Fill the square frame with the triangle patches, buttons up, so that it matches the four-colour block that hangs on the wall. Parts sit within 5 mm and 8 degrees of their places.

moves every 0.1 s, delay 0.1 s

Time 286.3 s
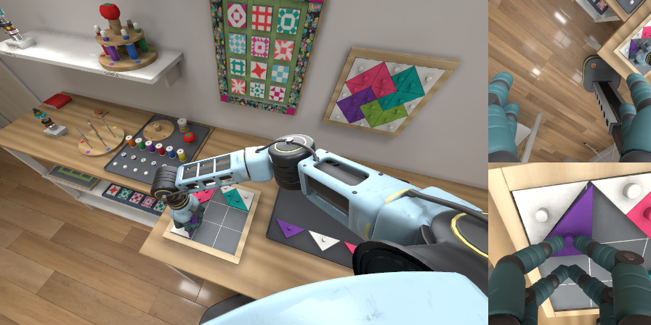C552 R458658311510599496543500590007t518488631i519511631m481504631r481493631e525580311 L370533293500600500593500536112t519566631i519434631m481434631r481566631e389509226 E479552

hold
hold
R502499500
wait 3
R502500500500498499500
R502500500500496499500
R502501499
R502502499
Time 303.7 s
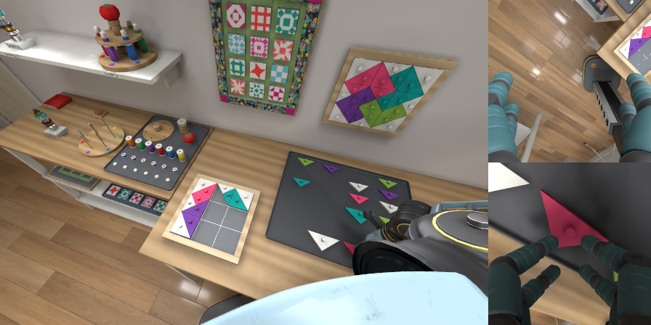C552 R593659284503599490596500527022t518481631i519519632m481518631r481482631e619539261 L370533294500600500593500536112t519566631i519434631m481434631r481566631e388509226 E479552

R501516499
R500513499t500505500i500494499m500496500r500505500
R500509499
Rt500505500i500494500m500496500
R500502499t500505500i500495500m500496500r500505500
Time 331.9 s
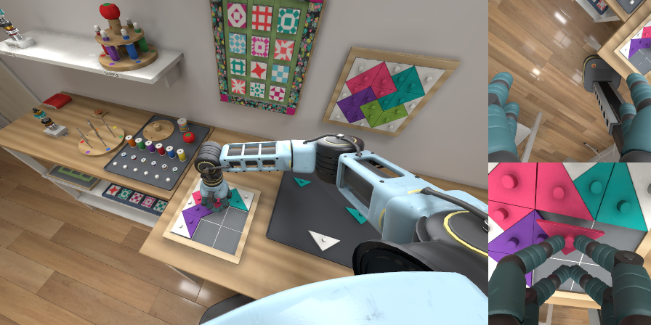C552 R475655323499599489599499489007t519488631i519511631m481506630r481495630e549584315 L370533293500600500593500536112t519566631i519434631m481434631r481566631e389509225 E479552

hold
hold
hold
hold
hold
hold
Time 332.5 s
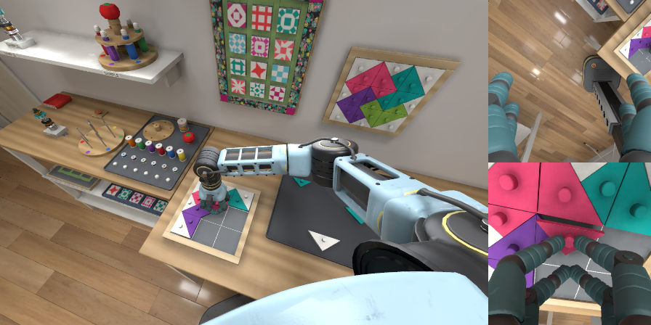C552 R475658323499599489599500489007t519488631i519511631m481506630r481495630e549585315 L370533293500600500593500536112t519566631i519434631m481434631r481566631e389509225 E479552

R503500500
hold
R503500500
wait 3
R501500499501501500500
R501501498501501501500
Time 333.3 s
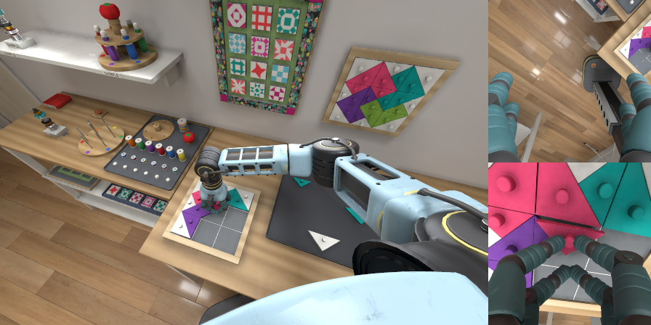C552 R475658323499599490599500489007t519488631i519511631m481506630r481495630e549585315 L370533293500600500593500536112t519566631i519434631m481434631r481566631e389509225 E479552

R501503498
R501505499
R500506501
R499505502t500507497i500489496m500492496r500508496
Rt500502499i500496499m500497499r500503499
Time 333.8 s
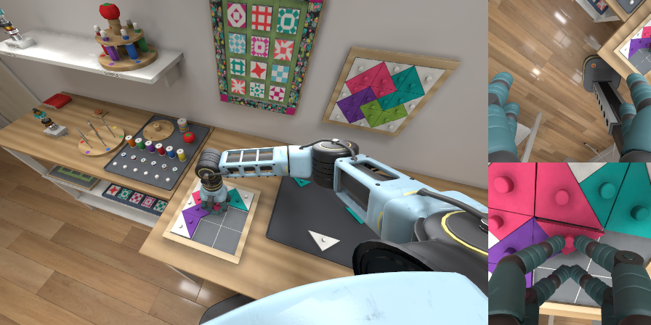C552 R475660323498600490599501488007t519488631i519512631m481506630r481494630e549586314 L370533293500600500593500536112t519566631i519434631m481434631r481566631e389509226 E479552

R501502501t500499500i500501500m500501500r500499500
R501500500t500497500i500503500m500503500r500497500
R501498499t500495500i500505500m500505500r500495500
R501497499t500492500i500508499m500510500r500489500
Rt500496500i500505499
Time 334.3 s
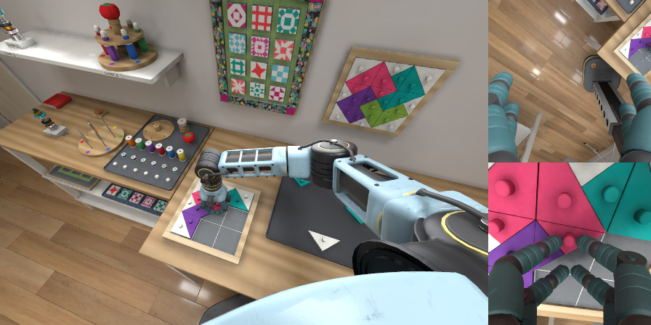C552 R474660324498600490599501488021t519481631i519518631m481513631r481487631e549586314 L370533293500600500593500536112t519566631i519434631m481434631r481566631e389509225 E479552

Ri500502499m500507500
hold
hold
R502493500
R503487499r500499500
R510482499500497500500
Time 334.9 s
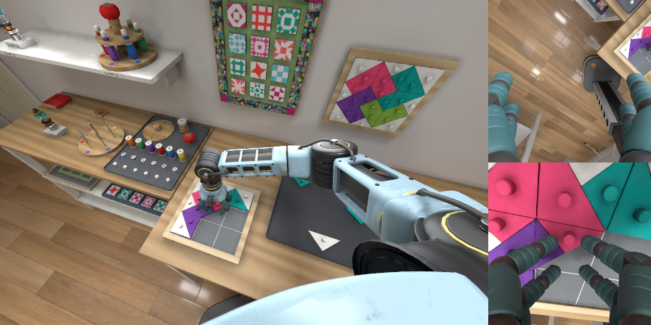C552 R475658324498600490599501488022t519481631i519519631m481518631r481482631e549585315 L370533293500600500593500536112t519566631i519434631m481434631r481566631e389509225 E479552

R519482498500492500500
R534487498500486500500
R548493497500482500500
R561497496500480500500
R569499495499479500500
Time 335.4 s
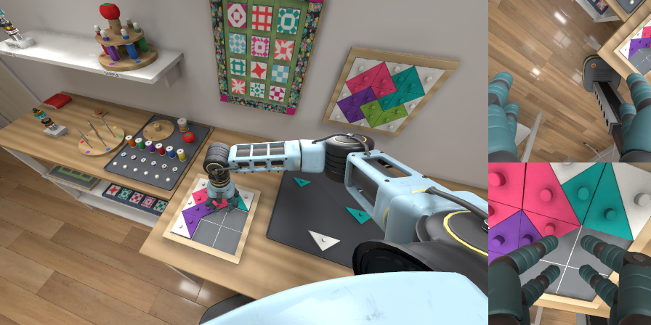C552 R486653323499600491600501503022t519481631i519519631m481518631r481481631e563581316 L370533293500600500593500536112t519566631i519434631m481434631r481566631e389509225 E479552

R574500495499479499500
R575500495499479499500
R575500495499479499500
R575500495499479499500
R576500495500479499500
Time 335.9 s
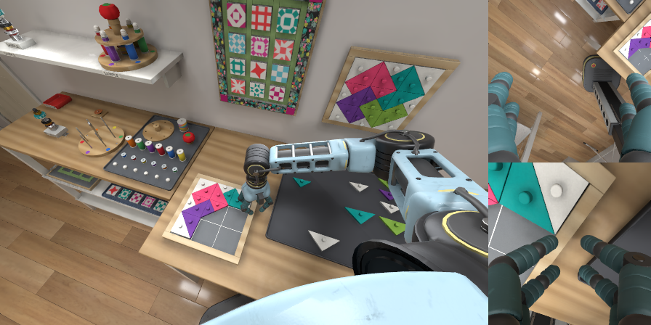C552 R517653321502600491594501534022t519481631i519519631m481518631r481481631e587574310 L370533293500600500593500536112t519566631i519434631m481434631r481566631e389509226 E479552

R575500496500479499500
R575500496500478499500
R575500496500478499500
R574499496500479499500
R574499496500479499500
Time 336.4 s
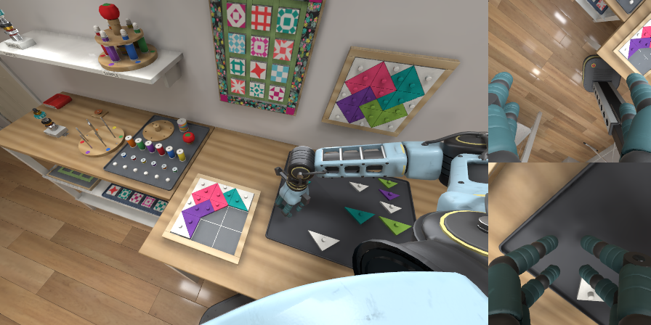C552 R544654320505600492581501558022t519481631i519519631m481518631r481481631e606564296 L370533293500600500593500536112t519566631i519434631m481434631r481566631e389509226 E479552

R574499496499479499500
R574500497500479499500
R574500497500479499500
R573500497500479499500
R573499497500478499500e513478468
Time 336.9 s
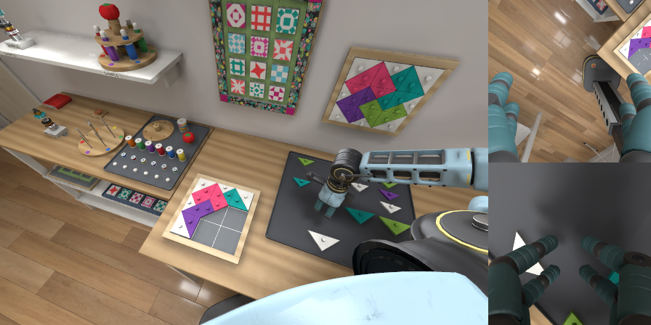C552 R576654319508600494559501581022t519481631i519519631m481518631r481481631e616552281 L370533293500600500593500536112t519566631i519434631m481434631r481566631e388509226 E479552

R572499497500478499500
R568499498500478499500
R562501498500479499500
R549505498500481499500
R536509499500485499500
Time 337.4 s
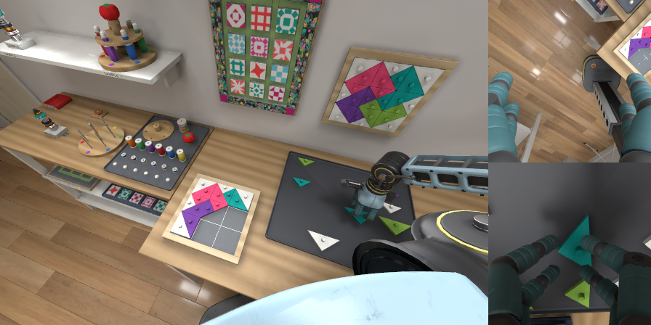C552 R601654319509599496536500593022t519481631i519519631m481518631r481481631e618545271 L370533293500600500593500536112t519566631i519434631m481434631r481566631e388509226 E479552

R521511499500490500500
R510510499
R503507499
hold
hold
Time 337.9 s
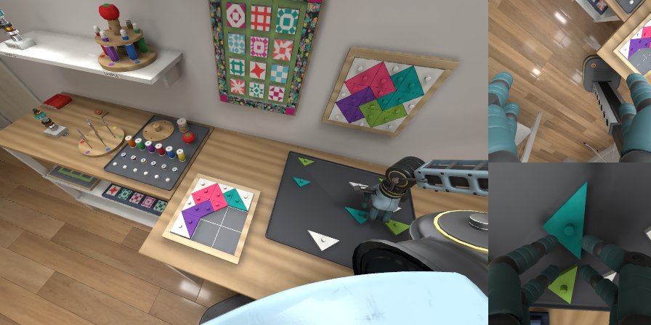C552 R608658319510599497525501597022t519481631i519519631m481518631r481481631e618546272 L370533294500600500593500536112t519566631i519434631m481434631r481566631e388509226 E479552

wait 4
R499499499
hold
hold
R499500499
hold
hold
hold
R500506499
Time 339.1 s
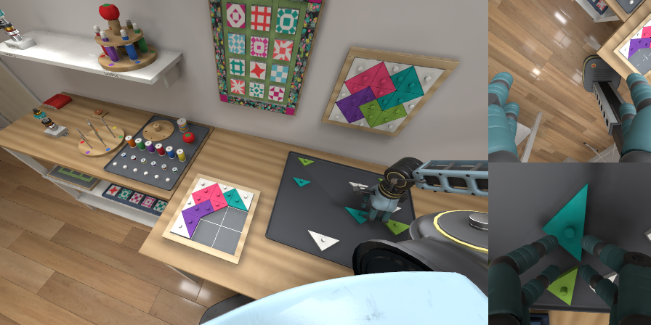C552 R607658319510599497525501597022t519481631i519519631m481518631r481481631e618546272 L370533294500600500593500536112t519566631i519434631m481434631r481566631e388509226 E479552

R501513498
R501516498
R500514498t500505500i500496500m500496500r500504500
R500509499
Rt500505500m500496500r500504500
